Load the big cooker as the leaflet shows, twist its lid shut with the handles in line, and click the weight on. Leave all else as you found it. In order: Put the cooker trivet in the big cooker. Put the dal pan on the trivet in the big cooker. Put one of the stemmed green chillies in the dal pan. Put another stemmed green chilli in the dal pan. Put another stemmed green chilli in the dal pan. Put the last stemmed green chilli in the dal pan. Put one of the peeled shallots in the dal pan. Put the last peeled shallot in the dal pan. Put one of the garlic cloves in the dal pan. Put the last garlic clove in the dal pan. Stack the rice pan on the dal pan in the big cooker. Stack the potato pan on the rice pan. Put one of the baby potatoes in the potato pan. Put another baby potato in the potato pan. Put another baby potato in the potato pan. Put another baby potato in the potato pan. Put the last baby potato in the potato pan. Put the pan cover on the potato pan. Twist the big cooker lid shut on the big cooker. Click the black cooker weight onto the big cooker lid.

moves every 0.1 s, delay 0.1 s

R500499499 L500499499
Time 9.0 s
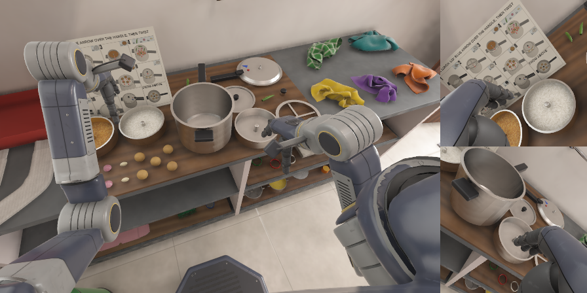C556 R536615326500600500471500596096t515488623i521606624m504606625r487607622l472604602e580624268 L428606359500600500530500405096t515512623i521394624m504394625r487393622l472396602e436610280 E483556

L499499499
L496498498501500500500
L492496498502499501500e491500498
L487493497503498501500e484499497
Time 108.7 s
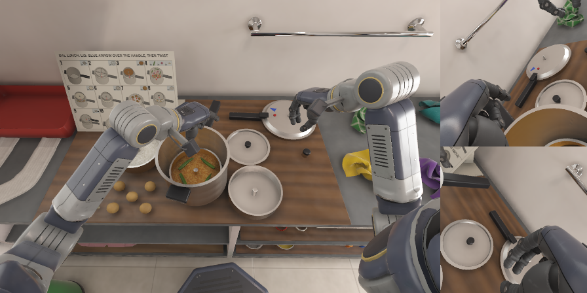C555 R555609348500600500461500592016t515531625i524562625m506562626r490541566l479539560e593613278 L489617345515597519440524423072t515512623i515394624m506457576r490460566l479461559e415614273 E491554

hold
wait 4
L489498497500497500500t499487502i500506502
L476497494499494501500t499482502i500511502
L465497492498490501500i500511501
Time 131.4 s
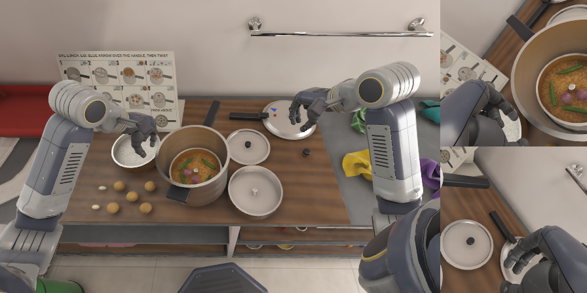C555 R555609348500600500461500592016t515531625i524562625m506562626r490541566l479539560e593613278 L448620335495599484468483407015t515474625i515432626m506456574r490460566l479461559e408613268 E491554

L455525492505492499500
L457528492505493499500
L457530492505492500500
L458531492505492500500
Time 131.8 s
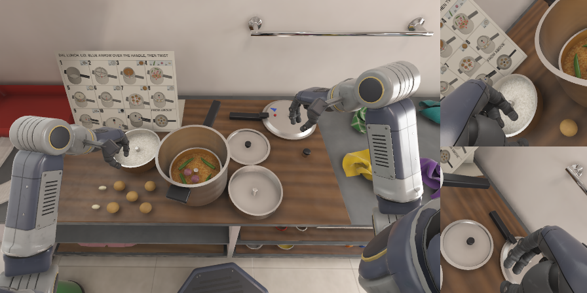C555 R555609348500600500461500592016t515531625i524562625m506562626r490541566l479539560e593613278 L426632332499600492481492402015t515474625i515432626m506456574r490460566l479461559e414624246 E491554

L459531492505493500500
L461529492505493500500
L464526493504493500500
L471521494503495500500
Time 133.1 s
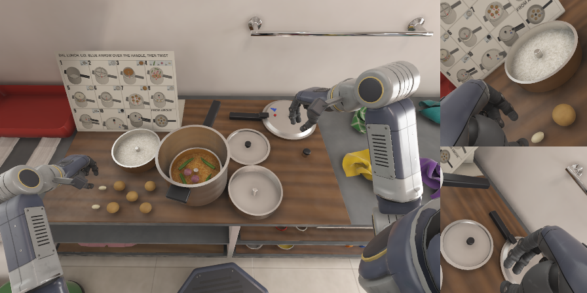C555 R555609348500600500461500592016t515531625i524562625m506562626r490541566l479539560e593613278 L401652328500600502497502400015t515474625i515432626m506456574r490460566l479461559e427629235 E491554

L500524499e510502497
L500521499e509502498
L500516500e506501499
L500512499e504501499
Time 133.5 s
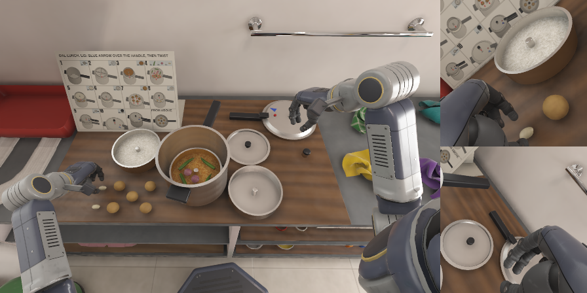C555 R555609348500600500461500592016t515531625i524562625m506562626r490541566l479539560e593613278 L400662328500600502497502400015t515474625i515432626m506456574r490460566l479461559e430630234 E492554

L500509499e503501499
Le501501499
hold
Lt500495500i500507500
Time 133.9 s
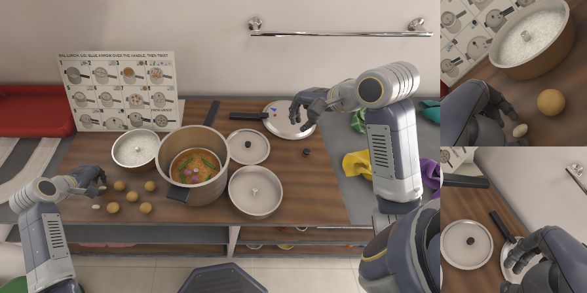C555 R555609348500600500461500592016t515531625i524562625m506562626r490541566l479539560e593613278 L400666328500600502497503400015t515474624i515432626m506456574r490460566l479461559e432631234 E491554

hold
Lt500495500i500507500
Lt500494500i501507500
Lt500494500i501507500
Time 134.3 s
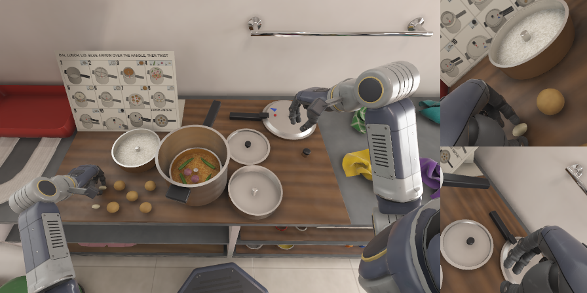C555 R555609348500600500461500592016t515531625i524562625m506562626r490541566l479539560e593613279 L400666328500600502497502400009t515471625i515439626m506456574r490460566l479461559e431631234 E491554

Lt500494499i501507499
Lt500492499i501507499
Lt500495499i500504499
Lt501491497i501508497m500500498r500500498l500500499
Lt501490497i501509497m500500497r500500497l500500497
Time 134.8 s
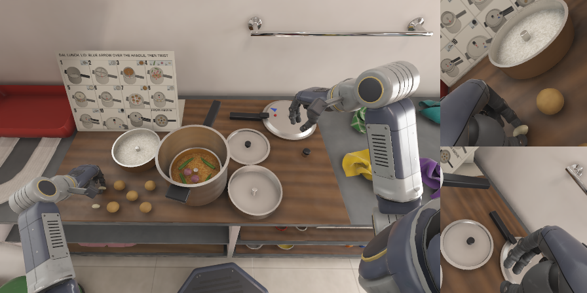C555 R555609348500600500461500592016t515531625i524562625m506562626r490541566l479539560e593613279 L400666328500600502497502400003t515468625i516444626m506456574r490460566l479461559e431631234 E491554

L500497499t501489497i502510497
L500489499m500500497r500500497
L500478499m500500497r500500497l501499498
L500469499
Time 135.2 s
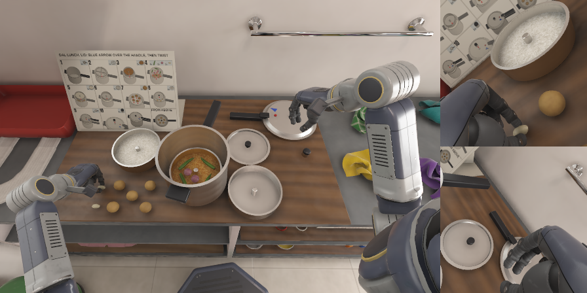C555 R555609348500600500461500592016t515531625i524562625m506562626r490541566l479539560e593613278 L400663328500600502497502400002t515467625i517445626m506456571r490460563l479461557e431631234 E491554

L500466499m500500497r500500497l501499498
L500470499m500500497r500500497l500500498
L501480499
L500491499500500500500m500500497r499499498l500499498
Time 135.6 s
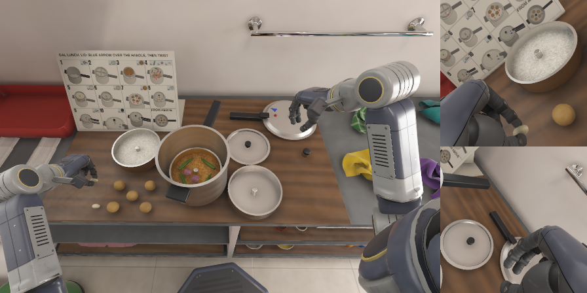C555 R555609348500600500461500592016t515531625i524562625m506562626r490541566l479539560e593613278 L401649328500600502497502400002t515467625i517445626m506456567r491460559l479460554e425629236 E491554

hold
hold
L500500499
L504496500500502500500t502490498r500498499
L511488502500507501500
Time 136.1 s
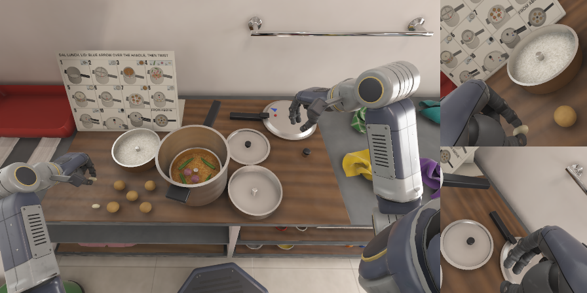C555 R555609348500600500461500592016t515531625i524562625m506562626r490541566l479539560e593613278 L401649328500600503497503400002t515467625i517445626m506456565r490459558l479459552e424629236 E491554

L518481503500511501500e482493504
L523476504499515501500
L525473504499517501500
L527471504500518501500
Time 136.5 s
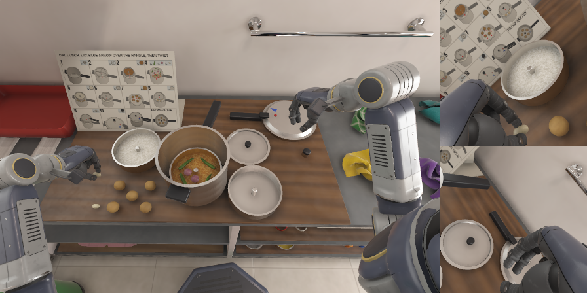C555 R555609348500600500461500592016t515531625i524562625m506562626r490541566l479539560e593613278 L407641329499600502482502402002t515467625i517445626m506456565r490457557l479459552e418626238 E491554

L528471504500518501500
L528471505500518501500
L528471505500518501500
L527470505500518502500
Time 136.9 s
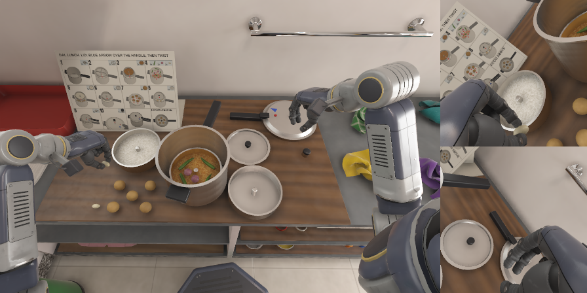C555 R555609348500600500461500592016t515531625i524562625m506562626r490541566l479539560e593613278 L419629332497600502456500410002t515467625i517445626m506456565r490457557l479459552e408621245 E491554

L527471504500518502500
L527471504500518501500
L527471504500518501500
L528471505500518501500
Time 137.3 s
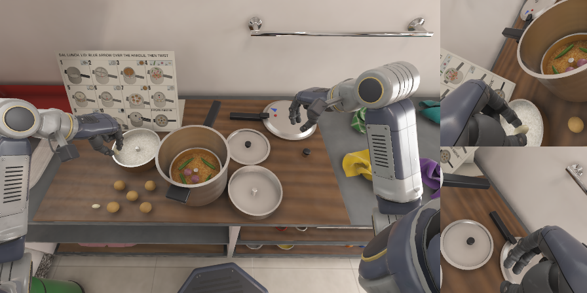C555 R555609348500600500461500592016t515531625i524562625m506562626r490541566l479539560e593613278 L431616334495600503433499426002t515467625i517445626m506456565r490457557l479459552e400612257 E491554

L528474505500518501500e492476530
L527477504501518501500
L527482504501518501500
L527486504501518501500
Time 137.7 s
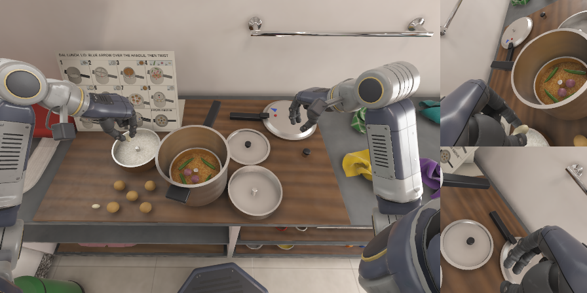C555 R555609348500600500461500592016t515531625i524562625m506562626r490541566l479539560e593613278 L443605336494600505415497447002t515467625i517445626m506456565r490457557l479459552e397602270 E491554

L527492504501518501500
L527499504501518501500
L527508504501518501500
L526516504501518501500
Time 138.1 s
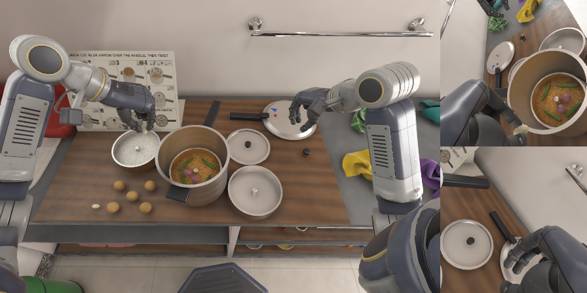C555 R555609348500600500461500592016t515531625i524562625m506562626r490541566l479539560e593613278 L455602339493599508404496472002t515467625i517445626m506456565r490457557l479459552e400597280 E491554

L526527503501517501500
L525537503502517500500
L524544503502516500500e513512501
L522547503502515501500
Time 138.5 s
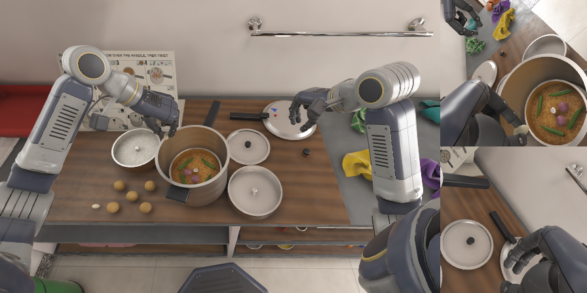C555 R555609348500600500461500592016t515531625i524562625m506562626r490541566l479539560e593613278 L467613341495599511400495498002t515467625i517445626m506456565r490457557l479459552e407599284 E491554

L520549503501514501500
L520549503501514500500
L519548503502513500500
L516545502502511500500
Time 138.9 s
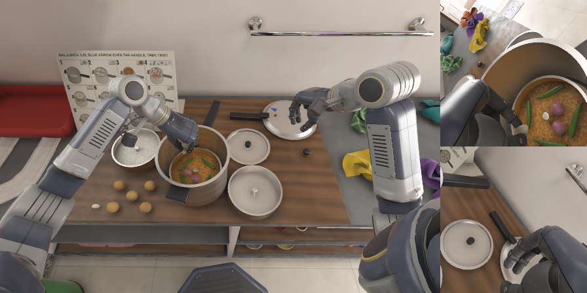C555 R555609348500600500461500592016t515531625i524562625m506562626r490541566l479539560e593613278 L476634343496599513402494520002t515467625i517445626m506456565r490457557l479459552e413604284 E491554

L511540501501507500500t503491497
L504531500501503500500e506505498
L500523499e502503498
L499515499
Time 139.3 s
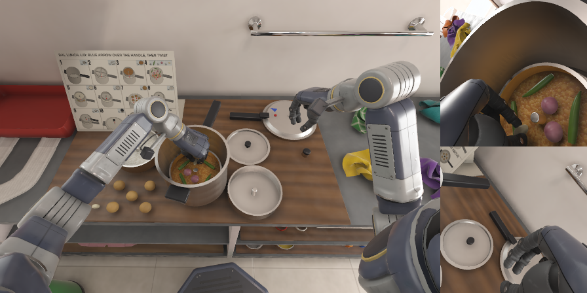C555 R555609348500600500461500592016t515531625i524562625m506562626r490541566l479539560e593613278 L481652344497599515405493531002t516467625i517445626m506456565r490457557l479459552e418608284 E491554

L500509499t500495499i500505499
Lt499500500i500499500
Lt500502500i500499500
L499500499t500502500i500497500
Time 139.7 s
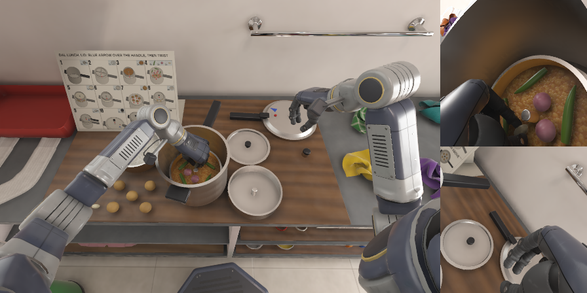C555 R555609348500600500461500592016t515531625i524562625m506562626r490541566l479539560e593613278 L481656344498599515405493531003t516468625i516445627m506456564r490457557l479459552e419609283 E492554

Lt500503500i500496500
Lt500505499i499490499m500500502r500500502l500501502
Li499490499r500502503l500500503
Lt499500500i498490499m500501507r500503504l500500503
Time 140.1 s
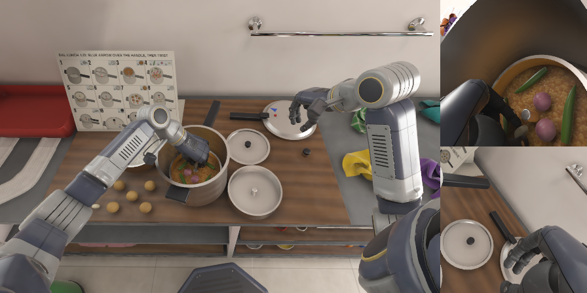C555 R555609348500600500461500592016t515531625i524562625m506562626r490541566l479539560e593613278 L481656344498599515405493531008t516472625i517442626m506456565r490457557l479459553e419609283 E491554

Lt499497500r500501502l500500503
Lm500499504r500500502
Li499499500m500500502r500500502
Li499500500m500500502l500500502
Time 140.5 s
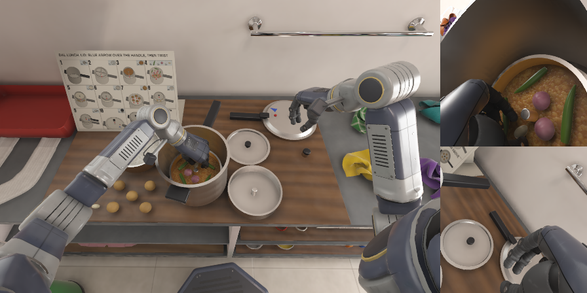C555 R555609348500600500461500592016t515531625i524562625m506562626r490541566l479539560e593613278 L481657344498599515405493531012t515471624i515432625m506456571r490459562l478459556e419609283 E491554

Li499501500m500500502r500500502
Li500502500m500500502r500500502
Li500503500r500500502l500501501
Li500503500r500500502
Li500503500r500500502
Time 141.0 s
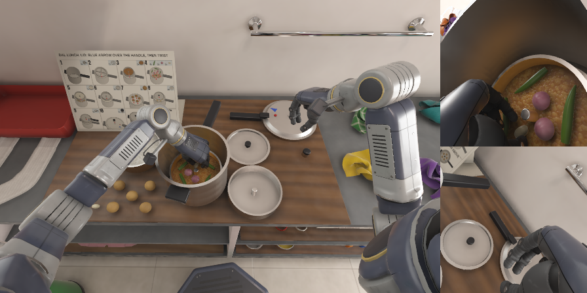C555 R555609348500600500461500592016t515531625i524562625m506562626r490541566l479539560e593613278 L481657344498599515405493531010t515471624i515434625m506457574r490460565l478460559e419609283 E491554

Ll501501501
Li500502500
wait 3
L499489499
L499476498i500501501
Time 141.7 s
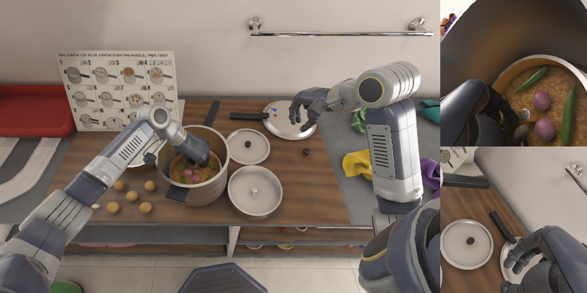C555 R555609348500600500461500592016t515531625i524562625m506562626r490541566l479539560e593613278 L481656344497599515405493531009t515471624i515436625m506457574r490460566l479461560e419609283 E491554

L498463498500499500500i500500501
L495455497499497500500t500504500i500496500
L488451494499492499500
L482449492499488499500t500503500e482489498
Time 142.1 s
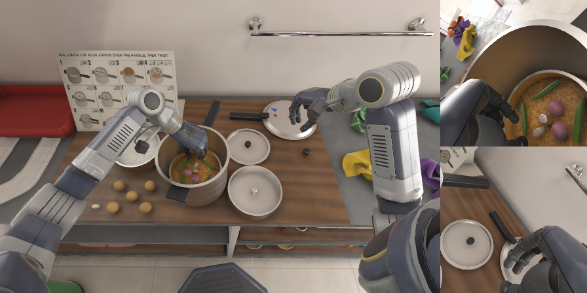C555 R555609348500600500461500592016t515531625i524562625m506562626r490541566l479539560e593613278 L479637343497599515403493525013t515473624i515434625m506457574r490460566l479461560e415605285 E492554

L478449490499486500500
L476450490498485500500
L476452489498484499500
L475453489499484499500
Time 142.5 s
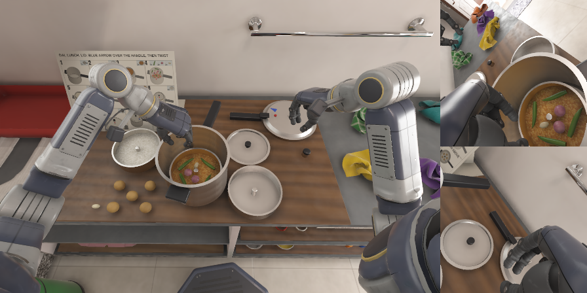C555 R555609348500600500461500592016t515531625i524562625m506562626r490541566l479539560e593613278 L470618339495599512400494506015t515474624i515433625m506457574r490460566l479461560e409601284 E492554

L474461489499483499500
L473471488498482499500e483492491
L472481488498481499500
L471490488498481499500
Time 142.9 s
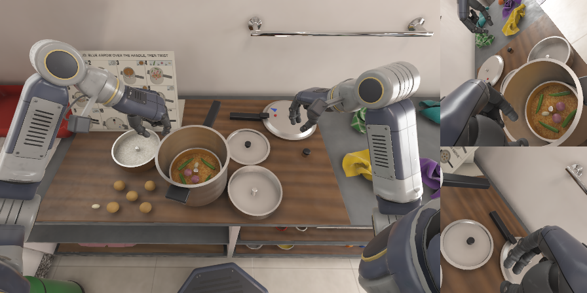C555 R555609348500600500461500592016t515531625i524562625m506562626r490541566l479539560e593613278 L459602335494599509402496480015t515474624i515433625m506457574r490460566l479461560e402598281 E491554

L471500488499481499500
L472507488499482499500
L472514488499482498500
L472519488499481498500
